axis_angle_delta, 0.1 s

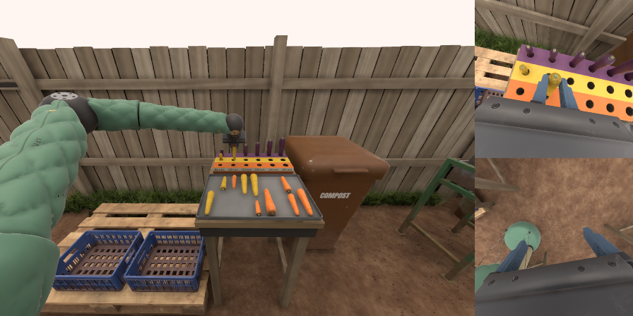R 426 -606 294, 0 0 -100, 0 -100 0, 110. L 924 202 161, 65 14 -75, 20 -98 0, 22. Base. Head 12 27. Camera 148 17 500, 87 19 -46, 21 -98 0

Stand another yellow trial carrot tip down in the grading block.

right position: 0.0 0.0 0.0
left position: 2.2 1.0 0.2; rotation: 0.19 -0.98 0.00 9.7; gripper: 1.8
base: 0.0 0.0 0.0
